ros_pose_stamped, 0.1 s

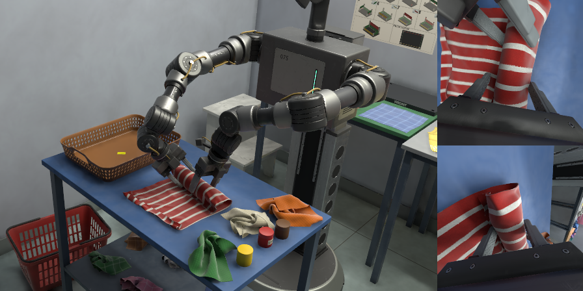R 550 -126 40, -54 34 -77, -79 11 60, 59. L 552 -41 41, 17 -29 -94, -97 14 -21, 81. Base. Camera 1591 918 947, -67 -58 -47, -68 73 7
right_pose: {position: {x: 0.5499, y: -0.1256, z: 0.0404}, orientation: {x: 0.584, y: -0.738, z: -0.319, w: 0.112}}
right_gripper: {position: 0.0587}
left_pose: {position: {x: 0.5516, y: -0.0410, z: 0.0409}, orientation: {x: 0.635, y: -0.754, z: 0.165, w: 0.029}}
left_gripper: {position: 0.0808}
base: {forward: 0.0000, left: 0.0000, turn_left: 0.000}

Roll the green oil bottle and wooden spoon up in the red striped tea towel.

right_pose: {position: {x: 0.5498, y: -0.1257, z: 0.0410}, orientation: {x: 0.584, y: -0.738, z: -0.319, w: 0.112}}
right_gripper: {position: 0.0489}
left_pose: {position: {x: 0.5517, y: -0.0410, z: 0.0413}, orientation: {x: 0.635, y: -0.754, z: 0.164, w: 0.030}}
left_gripper: {position: 0.0446}
